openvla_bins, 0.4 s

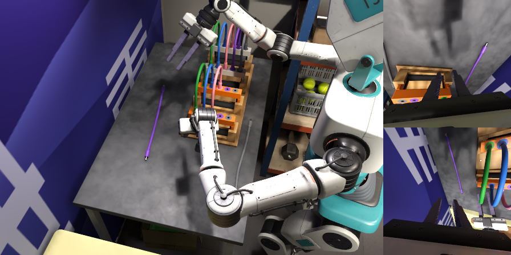R -59 -233 1252, -58 71 39, 75 66 -7, 36. L 0 24 1309, -16 21 97, -98 4 -17, 36. Base. Camera 1120, 0 -64 -77

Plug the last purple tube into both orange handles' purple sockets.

128 128 128 128 128 128 72 128 128 128 128 128 128 72 175 129 136
